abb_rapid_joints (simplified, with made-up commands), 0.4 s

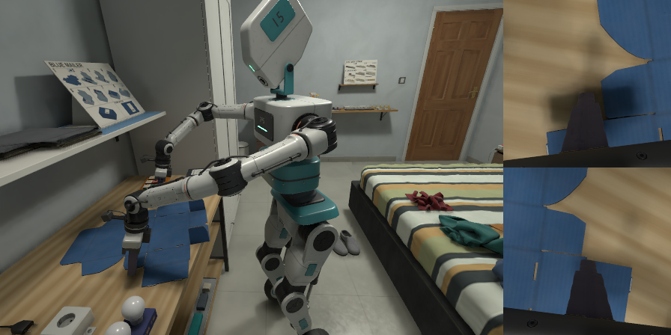R joints 92 40 -116 80 85 -54 49, 591 -270 53, 25 0 -97, -7 -100 -2, 0. L joints 78 12 -102 44 84 -58 32, 668 146 15, 26 -2 -96, -7 -100 0, 0. Torso joints 381. Base. Camera 461 860 616, -27 -89 -37, -95 31 -3
T_ROB_R: MoveAbsJ [92.0,40.0,-116.3,80.4,85.0,-54.4,48.6], v10, fine, tool0;
T_ROB_R: g_MoveTo 0.0;
T_ROB_L: MoveAbsJ [78.2,12.3,-102.1,44.0,84.0,-58.4,32.1], v10, fine, tool0;
T_ROB_L: g_MoveTo 0.0;
Set_torso [380.7];
Set_base [0.0,0.0,0.0];

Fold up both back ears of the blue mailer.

T_ROB_R: MoveAbsJ [85.7,32.6,-114.3,62.4,89.6,-52.6,37.8], v200, fine, tool0;
T_ROB_R: g_MoveTo 0.1;
T_ROB_L: MoveAbsJ [78.4,12.4,-102.2,44.6,83.8,-58.5,32.6], v10, fine, tool0;
T_ROB_L: g_MoveTo 0.3;
Set_torso [378.6];
Set_base [0.0,0.1,0.0];
